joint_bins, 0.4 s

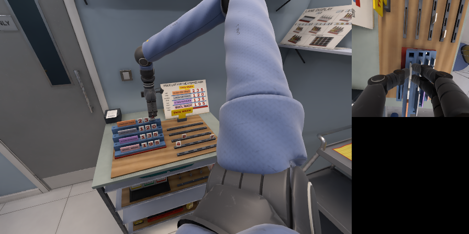R joints -30 133 12 106 -55 29 -16, 686 -552 1054, -1 2 -100, -84 54 2, 0, tips 0 -11 176, 15 12 177, -15 11 178. Torso joints 680. Base. Head -51 33. Camera 111 -78 1515, 52 -65 -56, -78 -62 0

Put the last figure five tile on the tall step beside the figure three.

124 129 129 126 127 130 132 0 128 128 128 128 128 128 128 128 128 128 128 128 128 128 128
